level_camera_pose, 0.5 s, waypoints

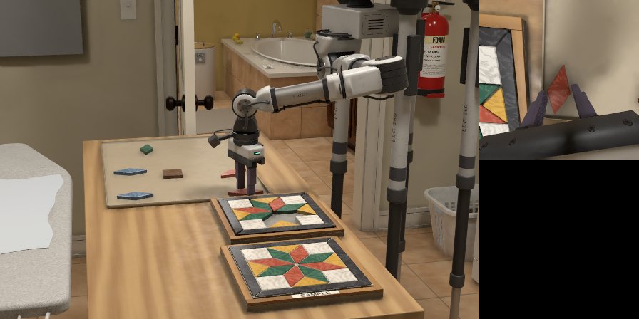R 15 631 1808, 0 100 0, -49 0 87, 44. Base. Camera 655, 0 29 96, 100 0 0
R504658702500600500451500587044 B500500500

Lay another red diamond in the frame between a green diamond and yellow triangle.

R503658704500600500451500587044
